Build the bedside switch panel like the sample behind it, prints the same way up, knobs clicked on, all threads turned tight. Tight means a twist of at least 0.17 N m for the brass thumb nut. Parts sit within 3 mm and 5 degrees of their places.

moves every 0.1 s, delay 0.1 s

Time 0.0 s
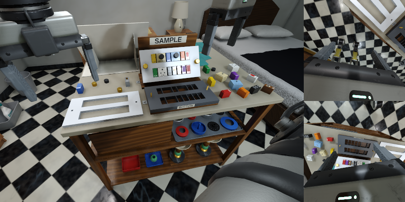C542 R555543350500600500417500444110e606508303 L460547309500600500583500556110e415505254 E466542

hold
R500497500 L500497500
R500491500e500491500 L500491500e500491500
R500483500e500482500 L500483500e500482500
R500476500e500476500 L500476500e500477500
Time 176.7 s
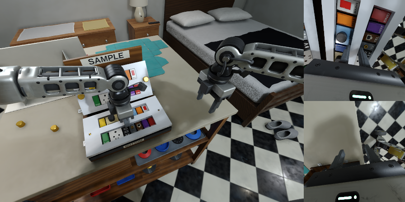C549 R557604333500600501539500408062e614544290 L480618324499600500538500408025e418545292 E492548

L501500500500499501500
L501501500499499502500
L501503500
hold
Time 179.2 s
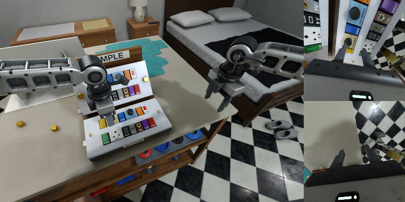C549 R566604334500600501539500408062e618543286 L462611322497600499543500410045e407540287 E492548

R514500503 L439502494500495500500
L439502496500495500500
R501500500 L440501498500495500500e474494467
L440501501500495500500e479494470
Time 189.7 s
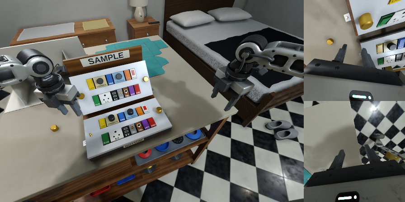C549 R571603335500600500539500408062e620542283 L427608327500600500599500486045e389539269 E492548

L441510492e485499473
L454517494e491501482
L473522497e497504493
L489519499
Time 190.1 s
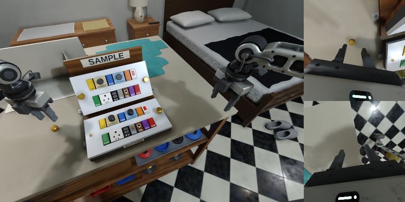C549 R571604335500600500539500408062e620542283 L405613324500600500599500486045e383540259 E492548

hold
L500501500
hold
hold
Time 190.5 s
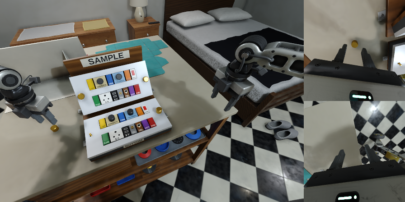C549 R571604335500600500539500408062e620542283 L404617324500600500599500486045e383541258 E492548

L500505499
L501512498
L502519498500499500500
L501522499
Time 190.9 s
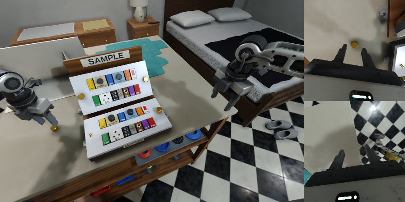C549 R571604335500600500539500408062e620542283 L404620324500600500599500486045e383542258 E492548

L500521499
L500517499
L500510500
L500504500
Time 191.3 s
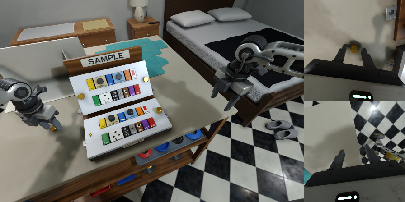C549 R571604335500600500539500408062e620542283 L404628323500600500599500487045e384545259 E492548

hold
hold
L500500500500500500460
L500500500500500500460
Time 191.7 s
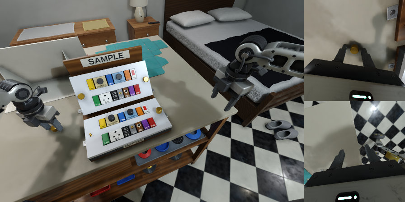C549 R571604335500600500539500408062e620542283 L404629323500600500599500487040e384546260 E492548

L500500500500500500490
L500500500500500500490
L501496500500500500490
L501483500
L502470500500497500500
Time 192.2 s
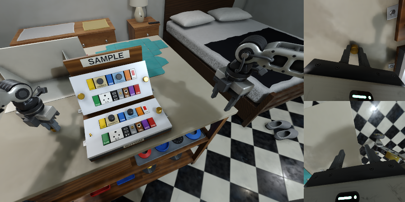C549 R571604335500600500539500408062e620542283 L404628323500600500599500487024e384546259 E492548

L507464498500486500500
L514467496500476500500e496486495
L523473494500471500500
L529481492499470500500
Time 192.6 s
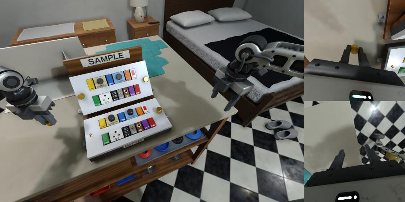C549 R571604335500600500539500408062e620542283 L407615322500600501600500506024e382541257 E492548

L534490491499470500500
L536496491500470500500
L537499490500470499500
L537500490500470499500
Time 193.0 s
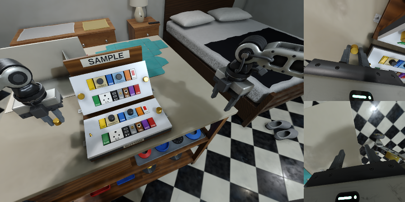C549 R571604335500600500539500408062e620542283 L421610319499600500588501547024e383540259 E492548

L536500490500470500500e507500513
L537501490500470500500
L537502490500470499500
L534505490500472499500
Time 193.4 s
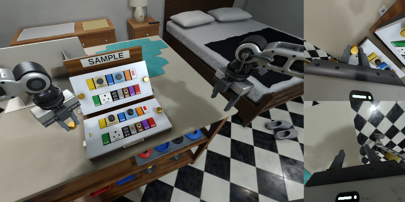C549 R571604335500600500539500408062e620542283 L436610314499600500560500580024e386541264 E492548

L526508493500478500500
L518509495500486500500
hold
L502502499
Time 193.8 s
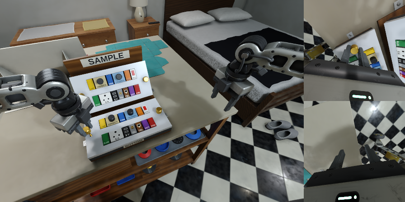C549 R571604335500600500539500408062e620542283 L448613311500600500532500595024e390544270 E492548

hold
hold
hold
L500502501
L500505501
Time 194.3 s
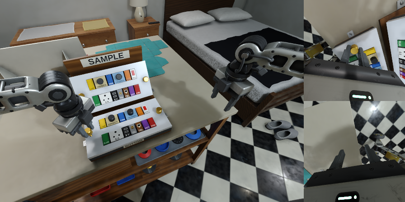C549 R571604335500600500539500408062e620542283 L448613311500600500531500595024e390544270 E492548

L500506500
L500506500
L500506500
L500506500
